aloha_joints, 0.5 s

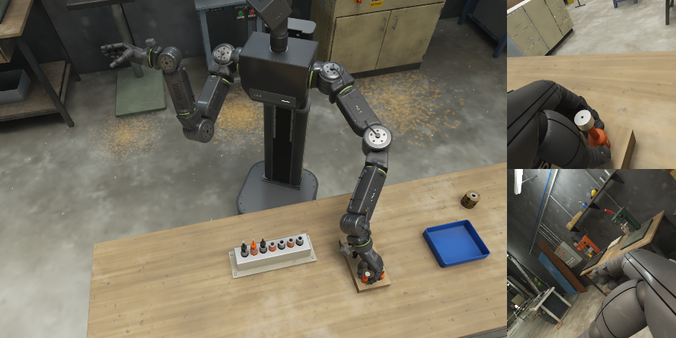R joints 59 1 19 131 -64 -78 74, 388 -486 519, 75 -66 1, -66 -75 5, 81, tips 13 -10 103, 18 89 104, 3 90 105, -11 90 102, -24 88 86. L joints 78 48 -98 56 50 -58 111, 660 491 49, 32 -7 -95, -21 -98 0, 15, tips 12 -24 105, 20 -52 105, 5 -51 106, -8 -33 55, -18 -33 50. Torso joints 734. Base. Camera 1183 329 1209, -57 -23 -79, -33 94 -4
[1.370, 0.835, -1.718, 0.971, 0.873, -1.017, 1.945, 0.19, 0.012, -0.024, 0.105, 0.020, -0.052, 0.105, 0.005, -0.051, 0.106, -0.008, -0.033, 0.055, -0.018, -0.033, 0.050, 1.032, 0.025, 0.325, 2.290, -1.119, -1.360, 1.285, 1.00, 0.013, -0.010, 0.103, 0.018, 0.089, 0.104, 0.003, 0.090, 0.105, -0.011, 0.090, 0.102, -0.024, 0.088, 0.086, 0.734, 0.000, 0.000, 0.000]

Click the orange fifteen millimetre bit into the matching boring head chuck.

[1.400, 0.855, -1.709, 1.008, 0.877, -1.054, 1.931, 0.00, 0.014, -0.039, 0.100, 0.019, -0.045, 0.103, 0.005, -0.045, 0.103, -0.008, -0.033, 0.052, -0.017, -0.033, 0.046, 1.033, 0.025, 0.325, 2.291, -1.119, -1.361, 1.284, 1.00, 0.013, -0.010, 0.103, 0.018, 0.089, 0.104, 0.003, 0.090, 0.105, -0.011, 0.090, 0.102, -0.024, 0.088, 0.086, 0.734, 0.000, 0.000, 0.000]
